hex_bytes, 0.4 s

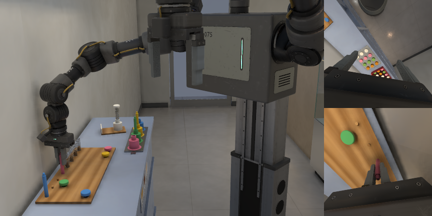R -428 592 1300, -1 100 0, -96 -1 29, 13. L 22 132 693, 0 100 0, 66 0 -75, 110. Base. Camera 657, -1 28 96, 100 3 0

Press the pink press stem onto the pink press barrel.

6647275C980F8017FFEFB800800800800800800000800800800
